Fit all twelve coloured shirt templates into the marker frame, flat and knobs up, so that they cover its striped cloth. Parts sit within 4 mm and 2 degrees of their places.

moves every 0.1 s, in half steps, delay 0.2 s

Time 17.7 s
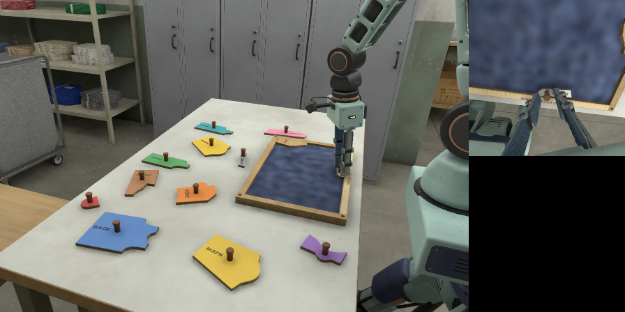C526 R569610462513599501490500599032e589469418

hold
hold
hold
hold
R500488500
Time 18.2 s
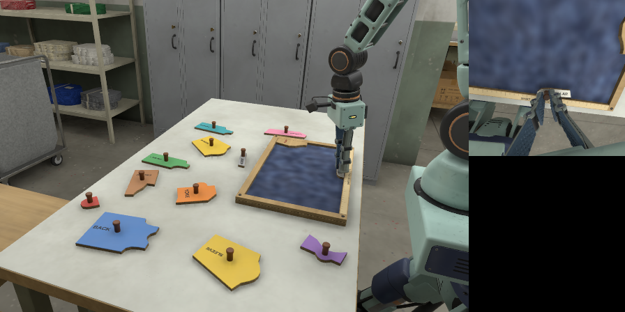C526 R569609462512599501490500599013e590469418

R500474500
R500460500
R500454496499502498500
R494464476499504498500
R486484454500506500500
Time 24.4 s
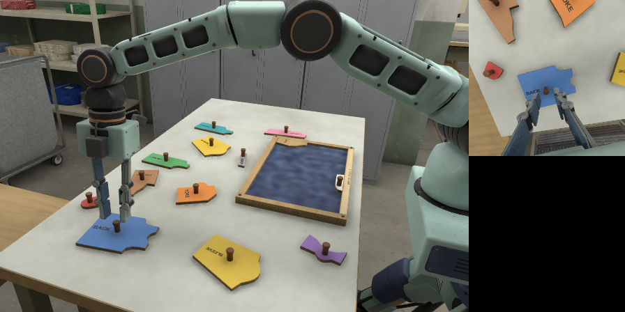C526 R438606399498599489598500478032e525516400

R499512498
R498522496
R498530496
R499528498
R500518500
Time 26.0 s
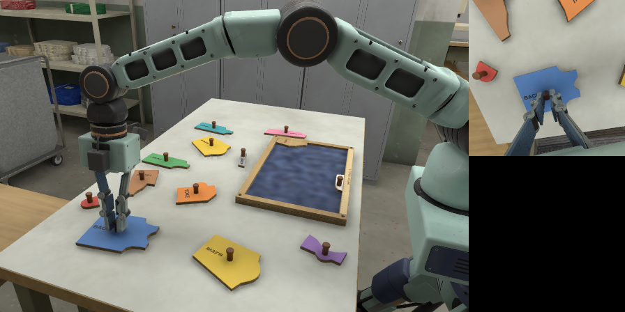C526 R438612398497599488598500478013e524518400

R549446516500482500500
R574452524500472500500
R597468531499464498500
R612484536501458497500
R619496541501454497500
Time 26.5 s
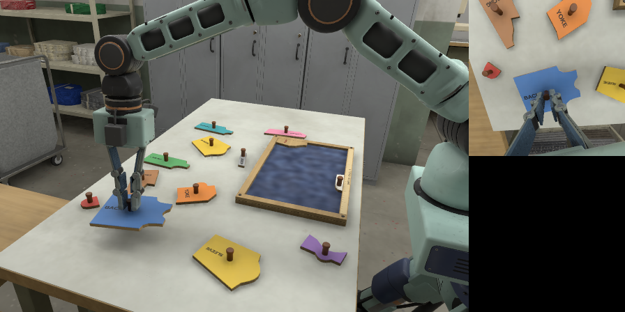C526 R450598402498599488600501495013e536499403

R620498539500454496500
R620500539500454496500
R620500539499454498500
R620500539499454498500
R618500540501456497500
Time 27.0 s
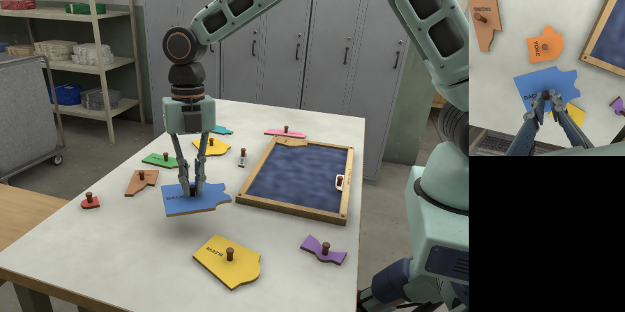C526 R482597413504599489593501537013e556481408

R620500539501454497500
R618498540501454497500
R618498540500456496500
R618500540500456496500
R618502540501454497500
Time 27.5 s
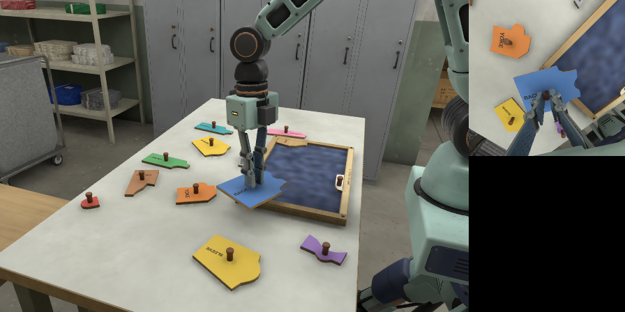C526 R512597422507599491572501569013e572473410

R611504538501456497500
R593512531499464498500
R572522525499472498500
R544528516501484497500
R521530508501492497500
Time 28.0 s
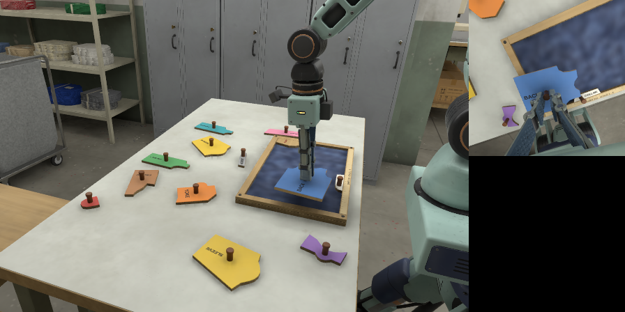C526 R543599433510599495538501593013e591467408

R506526504
R501518502
R500508500
hold
hold
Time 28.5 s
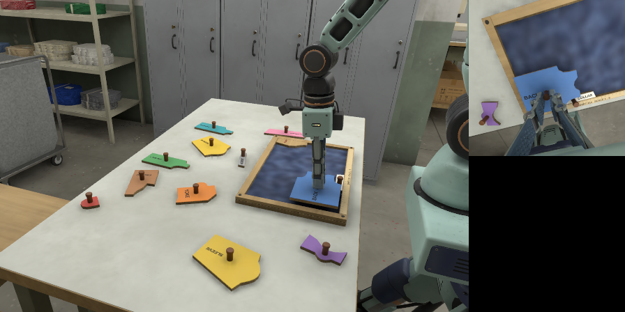C526 R548606434512599496532500595013e587468410

R500502500
R502504499499500503500
R502508499
R502510499
R502512499
R503512497
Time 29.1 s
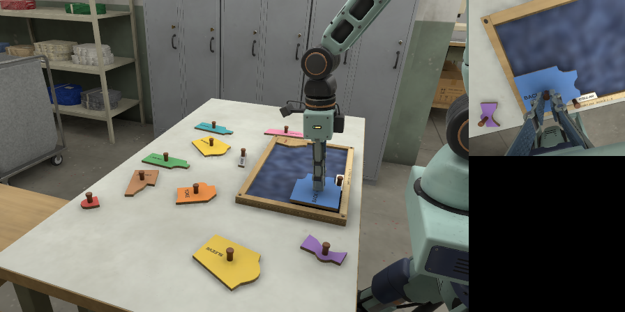C526 R548607434511599495533501595013e586468411

hold
R502504499500500500519
hold
hold
hold
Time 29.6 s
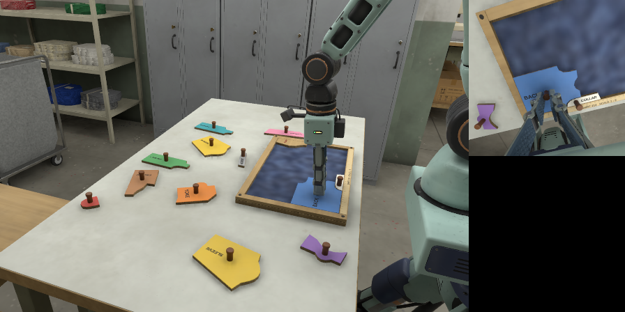C526 R549609434511599495532501595013e585469411

hold
hold
hold
hold
R500498500
R500488500
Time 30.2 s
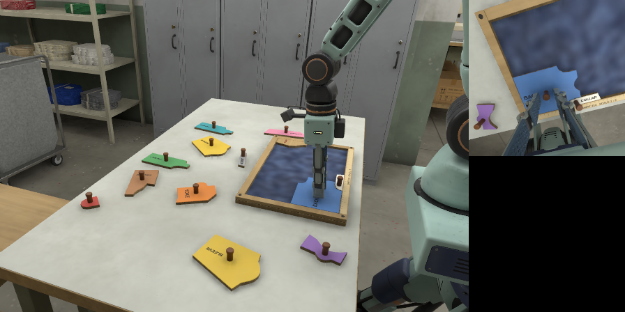C526 R549610434511599495533501595032e585469411

R499476498
R498464496500498500500
R497458493500496500500
R488466479500486500500
R480478459499476498500
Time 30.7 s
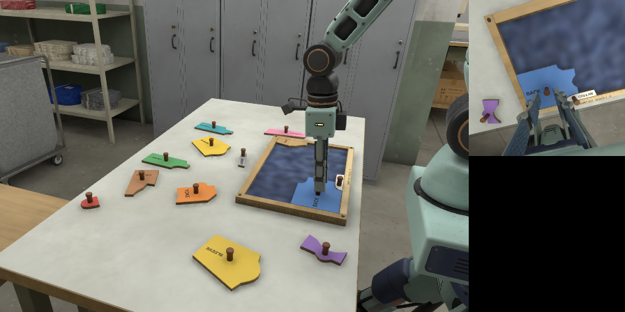C526 R548602433511599495531501595032e592467408

R473490433499462498500
R468498413500450500500
R474502396500440500500
R481504393500438500500
R494510391500438500500
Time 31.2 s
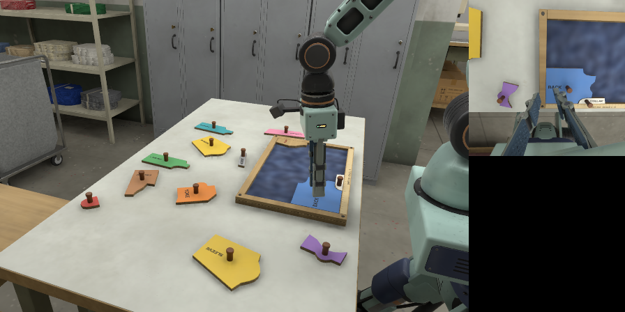C526 R542600414512599501493500600032e593467403

R502516392498442501500
R509522406498450501500
R511522430498462501500
R509518457497476499500
R506514478497488499500
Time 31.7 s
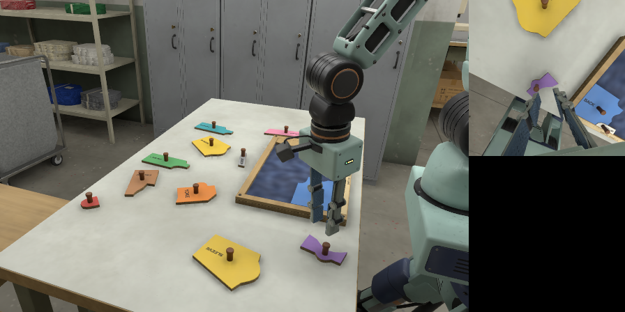C526 R542603390510599507449499586032e591467399

hold
hold
R500500500
hold
R500502500
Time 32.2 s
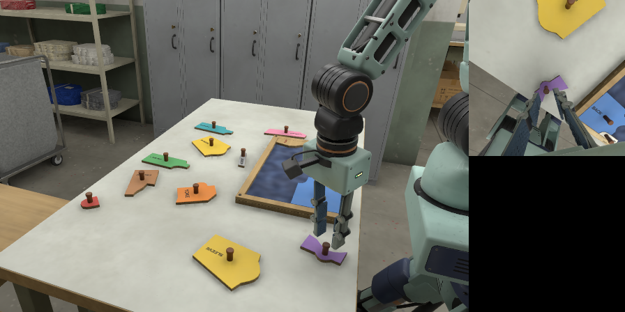C526 R543606386510599507442500581032e588467398

R500512500
R500522500
R500528500
R500528500
R500518500
R500508500500500500468
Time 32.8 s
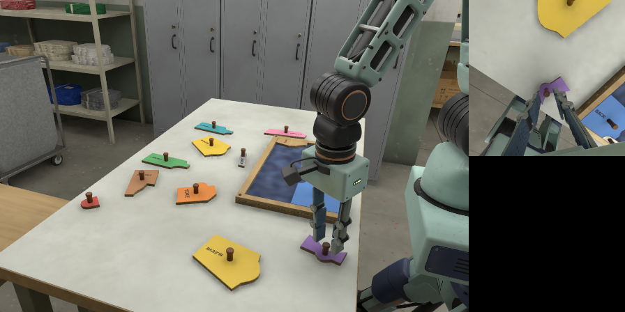C526 R543610386510599507442500581032e582469398

R500502500
hold
hold
hold
hold
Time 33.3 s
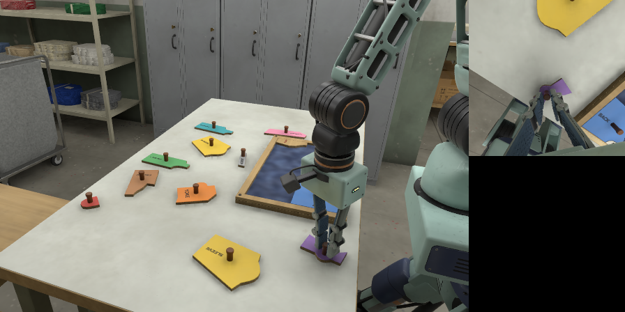C526 R543612386510599507442500581014e580469398

hold
Re497500512
Re494502520
Re493502523
Re493502523
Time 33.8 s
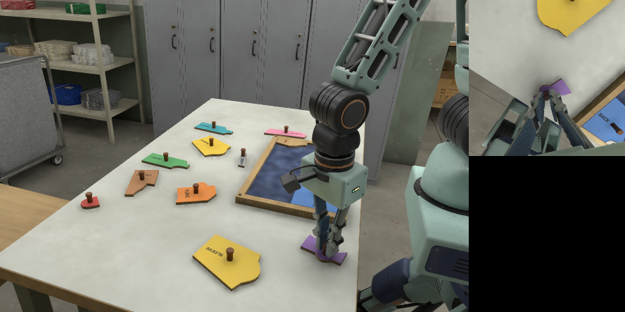C526 R543612386510599507442500581013e580469399

Re493504525
Re494504527
Re492504527
Re490506531
Re489508533
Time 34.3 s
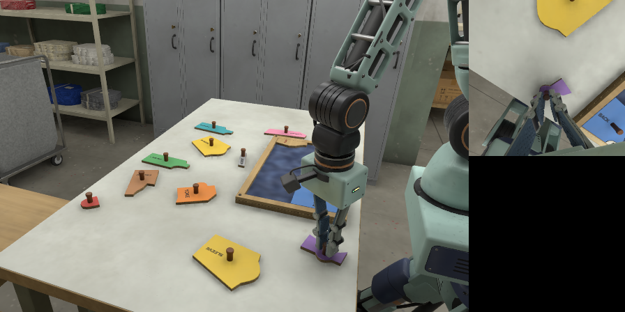C526 R543612386510599507442500581013e578470407

Re488508536
Re487510539
R500502500e485514541
Re486516543
R500490500e502506530
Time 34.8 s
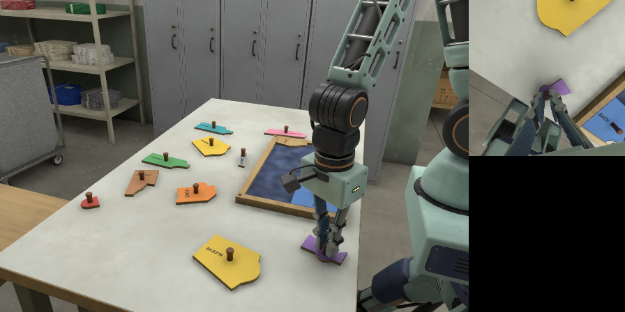C526 R543612386510599507442500581013e575472415

R500478500e519494509
R500464509e542484497
R497452519500498500500e561478490
R499452538500496500500e569480493
R499458557500494500500
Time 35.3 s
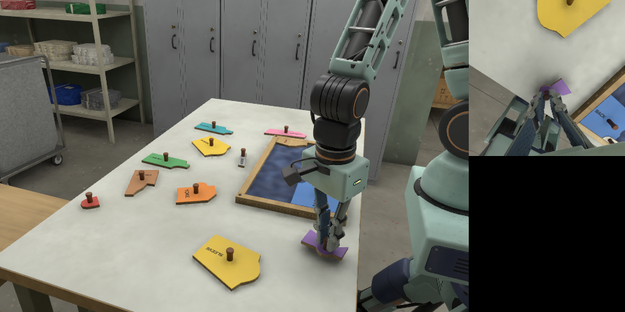C526 R543608386510599507442500581013e579472420

R498468575499492498500
R501480596501490497500e550500528
R506490613502488499500e547506543
R513496619503486501500
R519500618503488501500
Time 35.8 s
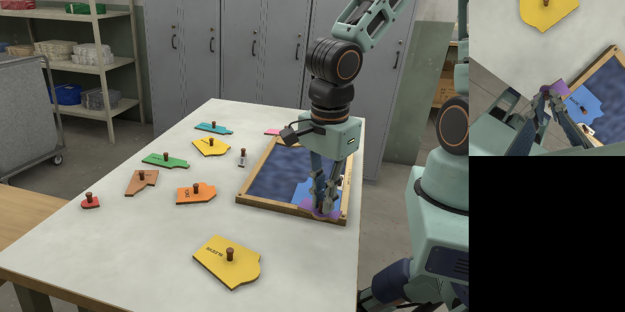C526 R542598403510599507437501577013e596469423

R523502617502488499500
R528502617502486499500
R534504612502486499500
R537508604504488500500
R534518586504492500500
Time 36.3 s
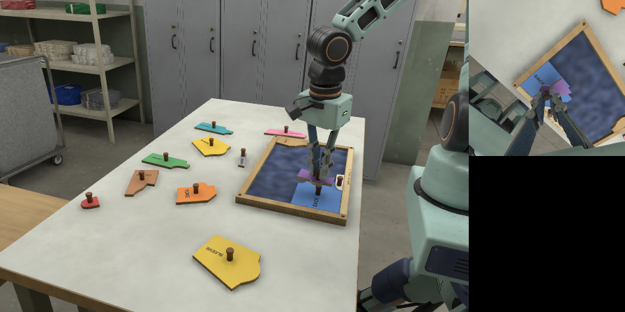C526 R548597438508599507426501568013e614476441

R526526563502494499500
R515532535502496499500
R507530516
R502524504
R500516500
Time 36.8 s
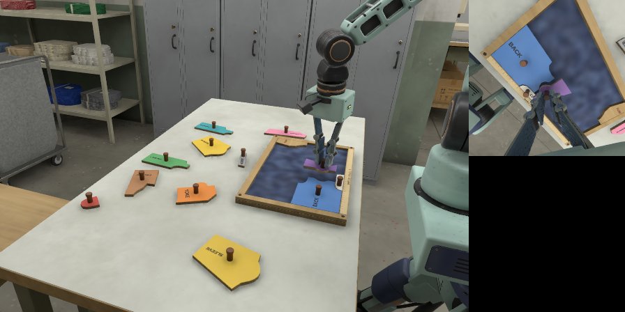C526 R555602455507599509422500563013e619479446

hold
hold
hold
R500502500
R500504500
R500508500
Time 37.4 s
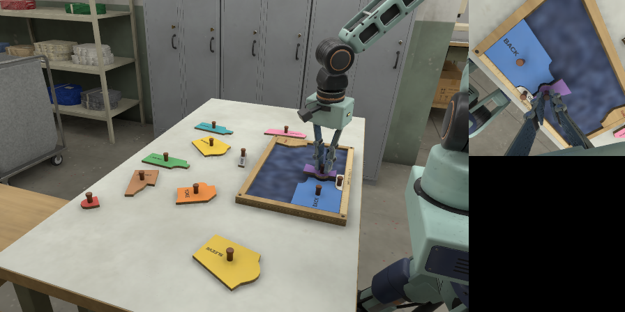C526 R555606455508599510422500563013e617480447

R500510500
R501512497
R500512496
R501508497
R500504500500500500519
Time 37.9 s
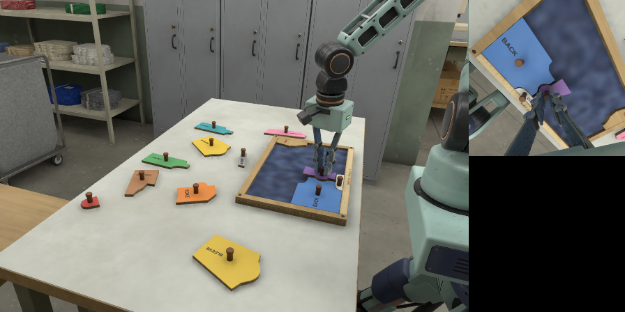C526 R555609455508599509422500563013e615480449

hold
hold
hold
R500498500
R500488500
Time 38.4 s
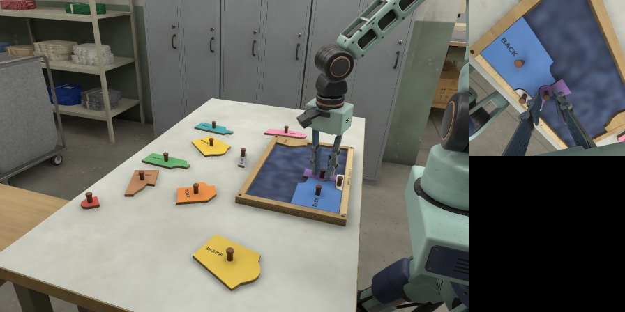C526 R555609455508599509422500563032e615481449

R500478500
R498468501
R495462502500502500500
R480468513500506500500
R462480528498510501500
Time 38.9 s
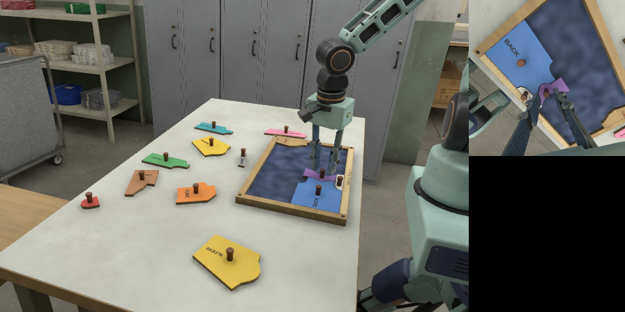C526 R555604455507599510422500563032e618479445

R436492544496516502500e464524547
R418498556496522502500e446536561
R407500563497524503500e435542561
R403500567499526503500e433544556
R401500568500526504500e432548550
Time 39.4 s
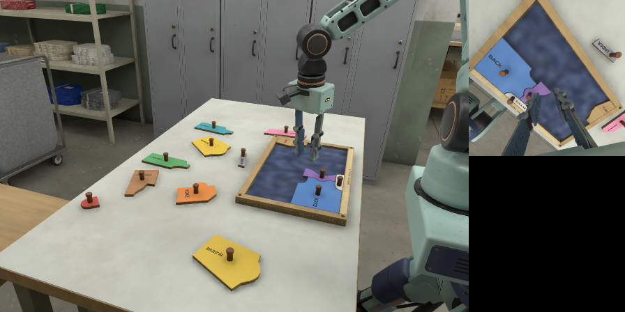C526 R542600464507600506431501572032e611483453

R401502568500526504500e432550543
R399500569501526506500e429552538
R399500569501526506500
R399502569501526506500
R401504568501526506500
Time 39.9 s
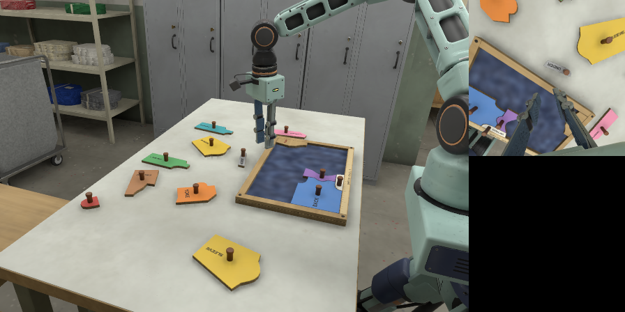C526 R513600484506600502452501588032e587500469

R401508568501526506500
R406514565501524506500e418574508
R419520555502520505500e429572503
R439522545502516505500
R460518529502510504500
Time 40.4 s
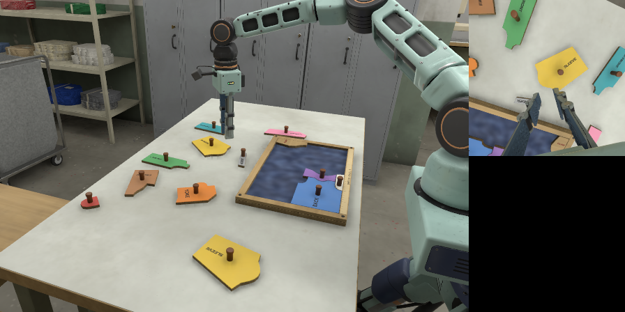C526 R487602501502600499474502597032e565519472

R480512515503504503500
R493504505503502503500
hold
hold
hold
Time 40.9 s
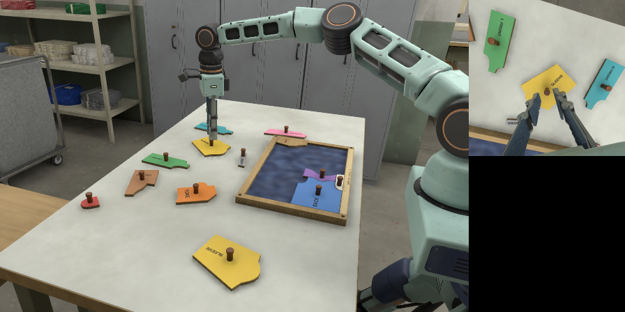C526 R479606506500600500480500598032e559525471

R498508501
R498520501
R498528501
R500528500
R500518500
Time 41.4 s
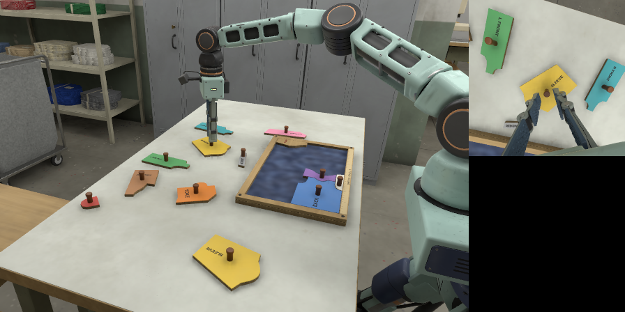C526 R479610506500600500480500598032e559526471

R500508500500500500468
R500502500
hold
hold
hold
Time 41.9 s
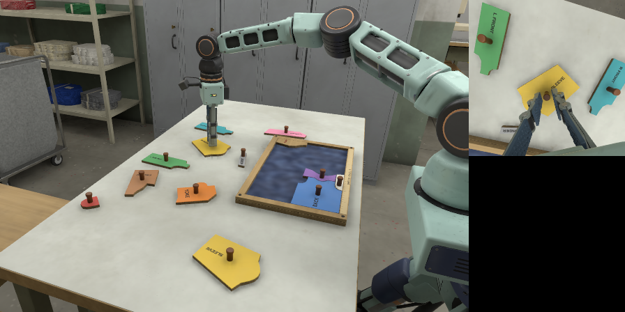C526 R479612506500600500480500598020e559527471

hold
R500498500
R500488500
R502474499
R509458496500504500500
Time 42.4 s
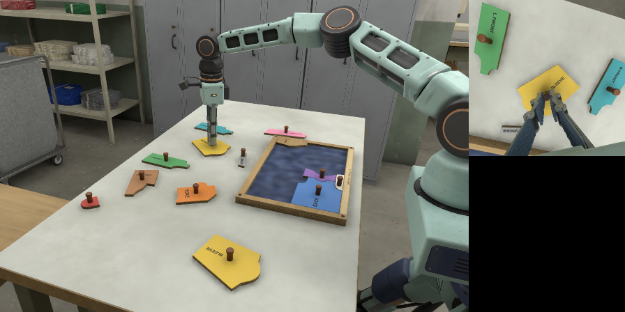C526 R479612506500600500480500598013e559527471

R523450492500508500500
R549448483500516500500
R575454471498526501500e580426504
R599468463497536499500e598420498
R612484457497540499500e601418486
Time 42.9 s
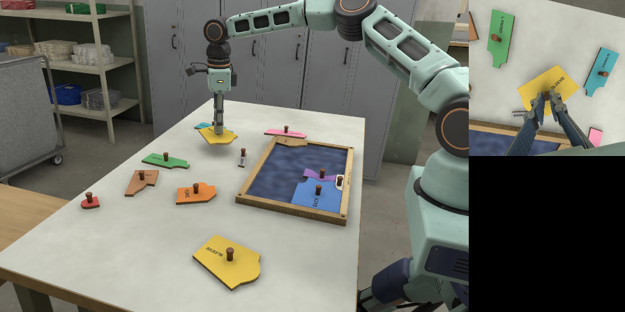C526 R489599503499600501493499600013e570513471

R620494454497542499500e597420472
R622498450497544499500e592424461
R621500451497544499500e583430450
R619500452497542499500e576432440
R620500454497542499500e570436430
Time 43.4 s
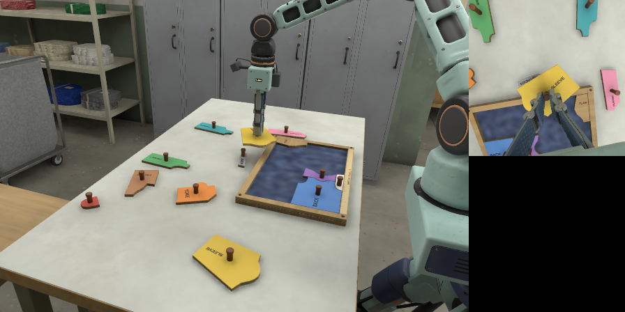C526 R517597491499600501528499596013e592495465

R620498454497542499500e561440421
R617500453497542499500e552446414
R611504455499540498500e538454413
R595514462499534498500
R573524472497526499500
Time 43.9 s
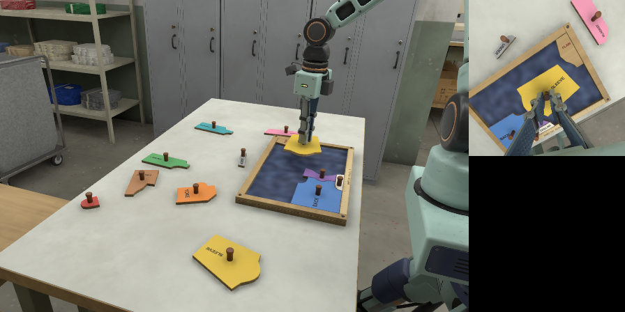C526 R553598478499600501565500576013e612475439

R546530484497516499500
R521530493499508498500
R505524498
R502518499
R500510500
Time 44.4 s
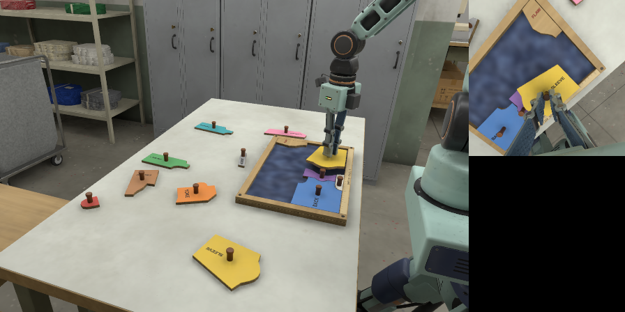C526 R564604473500600500575500566013e614473434

hold
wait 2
R500500500
R500504500
R500508500
R500512500
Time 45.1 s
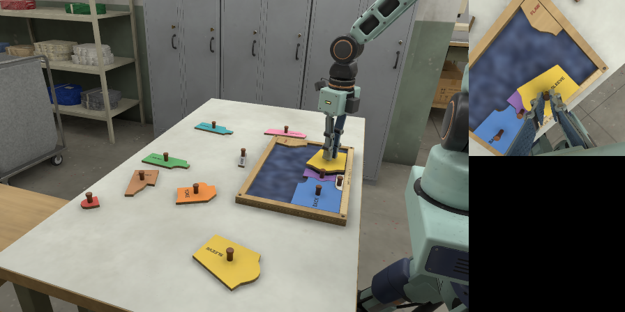C526 R564606473500600500575500566013e613474436

R500512496
R501510493
R502506495
R501504497500500500519
hold
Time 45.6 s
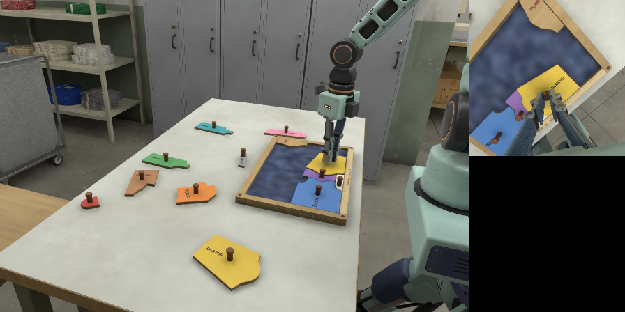C526 R564609472500600500575500566013e612474438

hold
hold
R500498500
R500488500
R500476500
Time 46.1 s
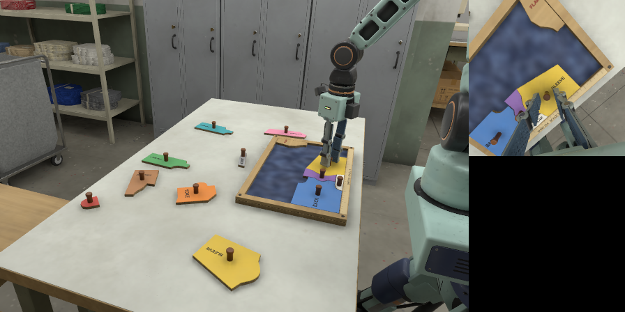C526 R564610472500600500575500566032e612474438

R499466503
R497460508e508490474
R492466526
R485478546500502500500
R473492573500504500500
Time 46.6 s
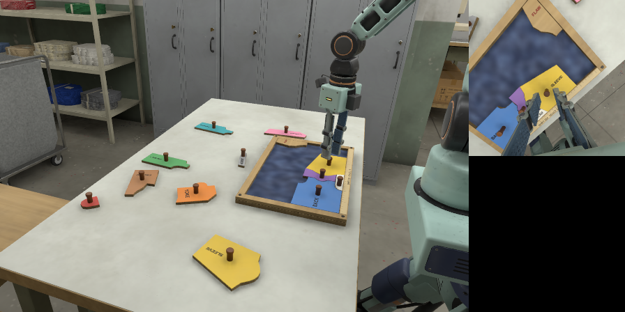C526 R563601473500600500575500566032e614472433

R466498596500504500500
R462502611500504500500
R460502616500504500500e487558589
R459502619502504499500e483562584
R460504618503504501500
